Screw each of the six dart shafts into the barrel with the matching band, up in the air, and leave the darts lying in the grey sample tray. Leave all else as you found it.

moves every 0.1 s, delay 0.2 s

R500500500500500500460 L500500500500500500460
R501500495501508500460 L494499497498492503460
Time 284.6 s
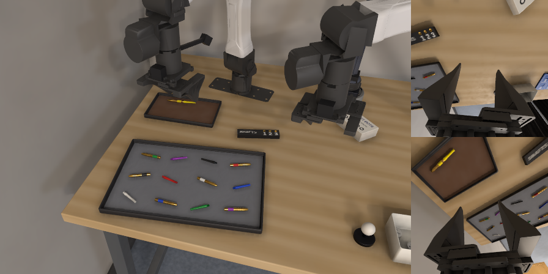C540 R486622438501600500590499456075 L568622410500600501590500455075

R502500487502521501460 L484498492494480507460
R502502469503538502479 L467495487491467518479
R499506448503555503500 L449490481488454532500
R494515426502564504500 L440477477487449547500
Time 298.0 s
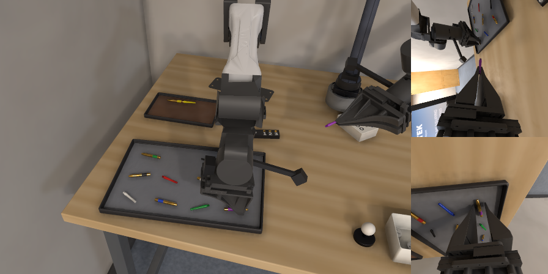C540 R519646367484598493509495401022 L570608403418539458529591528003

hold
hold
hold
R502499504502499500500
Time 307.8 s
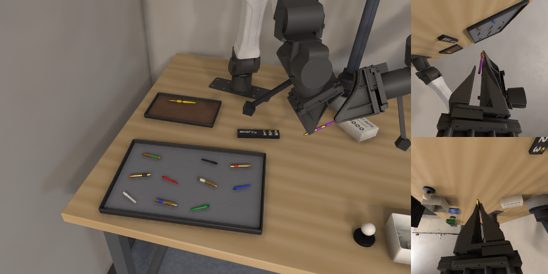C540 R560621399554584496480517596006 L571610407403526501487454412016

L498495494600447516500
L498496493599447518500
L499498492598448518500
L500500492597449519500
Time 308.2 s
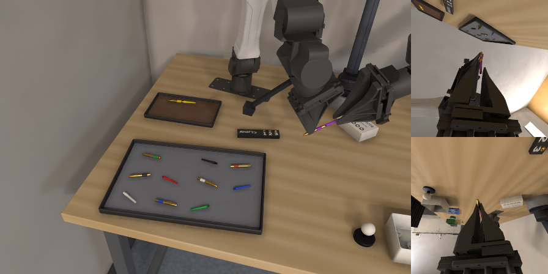C540 R560621399554584496480517596006 L571609407405524481526530408016

L501501492597451519500
L501502493593454519500
L501502495576464515500
L501502498556475510484
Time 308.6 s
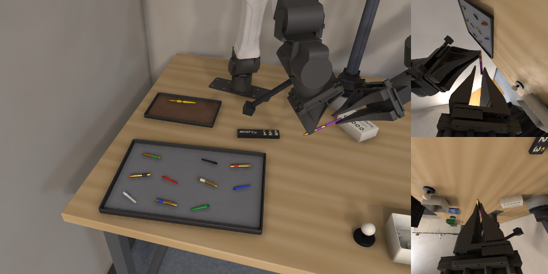C540 R560621399554584496480517596006 L570609407411531467542582461016

L501502499
L500498499517492504500
L498495499490503499500
L497491498463514495500
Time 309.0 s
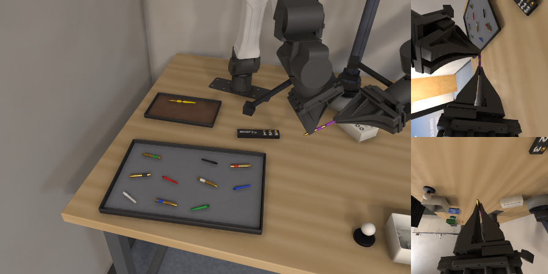C540 R560621399554584496480517596006 L570609406416542465533590529004

L497491499440525491500
L497490501423533488500
L497490501412539486500
L497490502406543486500
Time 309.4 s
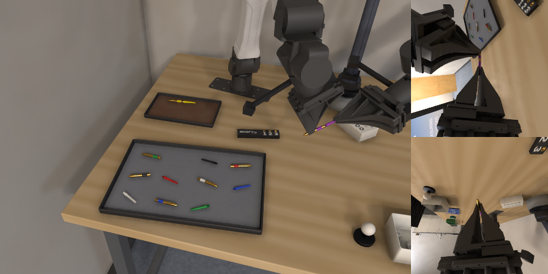C540 R560621399554584496480517596006 L570609406416541464534591523003

L498490503403546486500
L498491503401548487500
L498492504400549488500
L498494505399551489500
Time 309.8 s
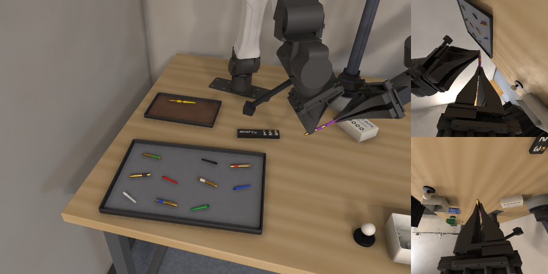C540 R560621399554584496480517596006 L570609407411531467543581461003

L499498505400552489500
R501496501 L500502505400553489500
L500503505401553490500
L500503505401552491500
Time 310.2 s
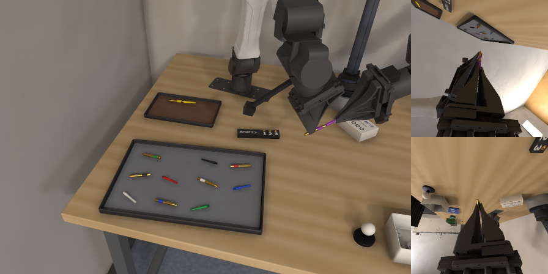C540 R560621399554584496480517596006 L571609407404523485518512402003

L500504505402551491500
L500504505403549492500
L501504503403547492500
L502504501406543492500
